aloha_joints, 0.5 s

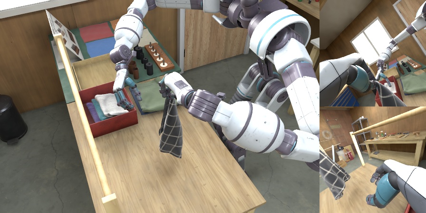R joints 106 47 -101 102 120 -27 14, 673 9 262, -38 59 -71, 84 55 1, 44, tips 21 26 153, 30 90 155, 6 90 154. L joints 57 70 -20 115 130 -58 -46, 583 241 481, 15 -55 -82, -21 80 -57, 0, tips 20 -48 154, 25 -64 155, 6 -58 154. Torso joints 495. Base. Camera 868 1005 1221, -22 -67 -71, -94 35 -4
[1.002, 1.215, -0.348, 2.014, 2.266, -1.012, -0.800, 0.00, 0.020, -0.048, 0.154, 0.025, -0.064, 0.155, 0.006, -0.058, 0.154, 1.845, 0.816, -1.762, 1.786, 2.088, -0.476, 0.238, 0.37, 0.021, 0.026, 0.153, 0.030, 0.090, 0.155, 0.006, 0.090, 0.154, 0.495, 0.000, 0.000, 0.000]

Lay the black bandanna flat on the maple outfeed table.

[1.104, 1.115, -0.389, 1.936, 2.375, -1.283, -0.903, 0.00, 0.025, -0.077, 0.142, 0.029, -0.044, 0.147, 0.007, -0.052, 0.150, 1.681, 0.800, -1.582, 1.716, 2.304, -0.609, 0.023, 0.37, 0.021, 0.026, 0.153, 0.030, 0.090, 0.155, 0.006, 0.091, 0.154, 0.495, 0.000, 0.000, 0.000]
